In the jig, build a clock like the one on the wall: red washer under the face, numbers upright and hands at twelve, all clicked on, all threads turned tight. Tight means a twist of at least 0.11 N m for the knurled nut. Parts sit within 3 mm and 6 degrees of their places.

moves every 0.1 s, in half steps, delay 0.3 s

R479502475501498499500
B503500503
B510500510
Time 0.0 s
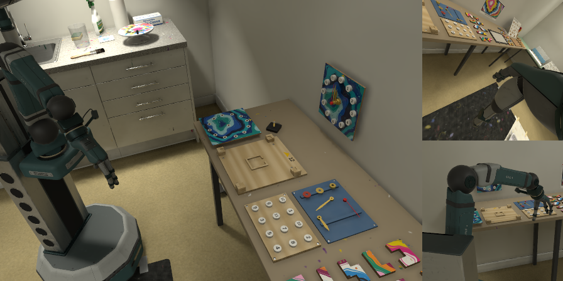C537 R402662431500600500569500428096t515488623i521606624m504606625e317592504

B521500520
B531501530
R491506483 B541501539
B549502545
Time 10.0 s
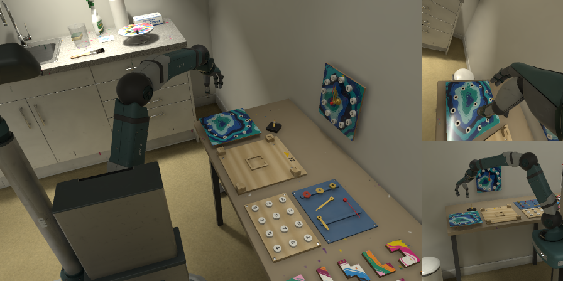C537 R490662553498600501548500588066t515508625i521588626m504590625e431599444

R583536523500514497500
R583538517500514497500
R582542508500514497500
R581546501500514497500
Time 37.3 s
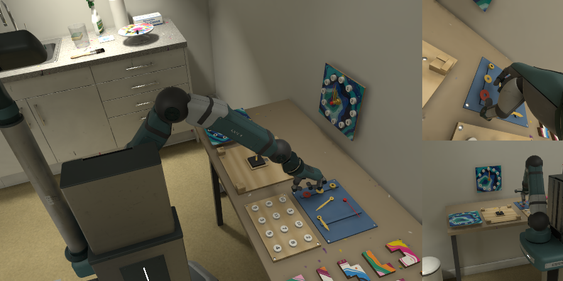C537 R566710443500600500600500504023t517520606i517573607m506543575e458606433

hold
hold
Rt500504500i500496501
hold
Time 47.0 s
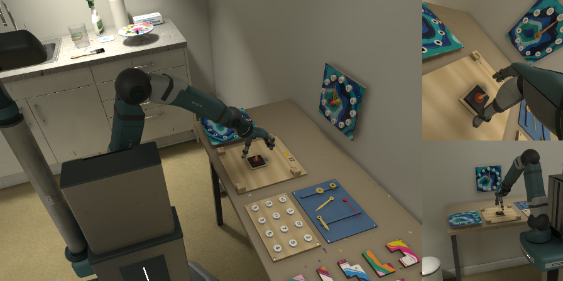C537 R527698491500600500590500543096t515488623i521605624m504606625e432595442

R512398478513506468500t500502500i500488500m500488500
R512398478513506468500i500488500m500488500
R512398478513506468500t500501498i500489500m500488500
R512400478512506467500t500507499i500488500m500488500
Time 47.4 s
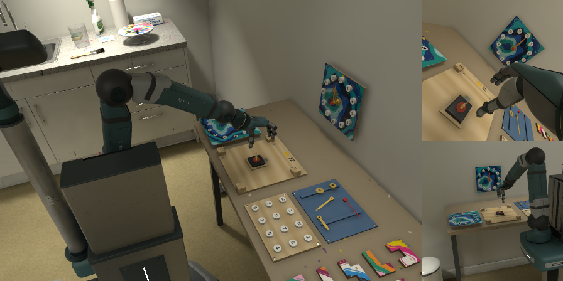C537 R531680487519598509590479539068t515505627i521587625m504590626e421592436

R513400477513506466500t500510500i500488500m500488500
R513400477513506466500t500511500i500489500m500487500
R515402478512506467500t500511500i500494500m500494500
R512408478509506470500t500511500i500496500m500494500
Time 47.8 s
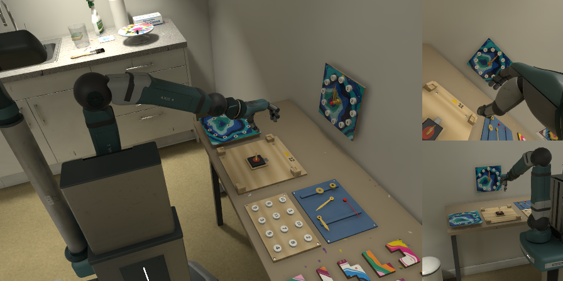C537 R535657483543589516583454532050t515508625i521572626m504575626e409591431

R509426481508504474500t500512500
R507448487506504481500m500499500
R504472493t500502499i500498499m500498499
Rt500505500i499500500m500499500
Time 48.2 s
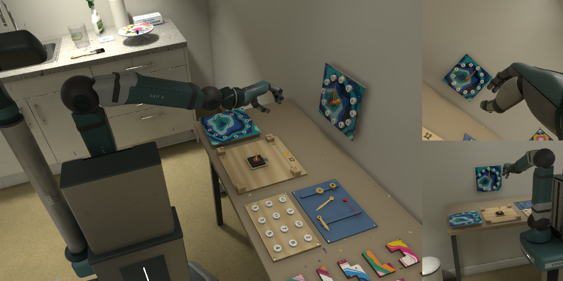C537 R539636478562575521571434524028t515521625i521564626m504565626e401592428

Rt500503499i500499499m500498499
R496502499m500499500
Rt500501500i500501500m499500500
Rt500501501
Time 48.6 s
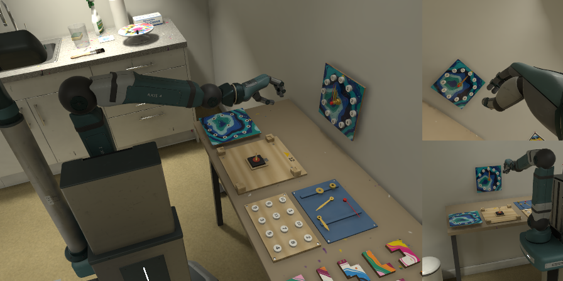C537 R541631477567571522568430522020t515528624i521562625m504563625e400592428

Rm500501500
R497500497t500501500
hold
R496500499
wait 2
B501500503
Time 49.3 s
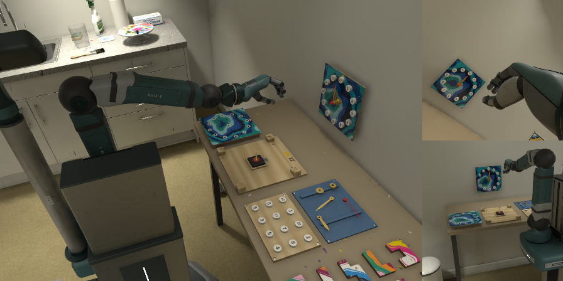C537 R541631477567571521568430522017t516531624i521563625m504563625e400592428

B502500512
B504500526
B507500540
R494500500 B509500552
B510501561
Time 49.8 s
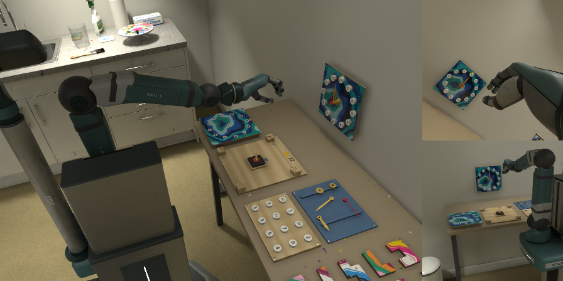C537 R539631480566571523567430523017t516531624i521563625m504563625e399592428

R496500499 B511501568
B512501573
R496500502 B513501575
R489508523499500499500 B513501577
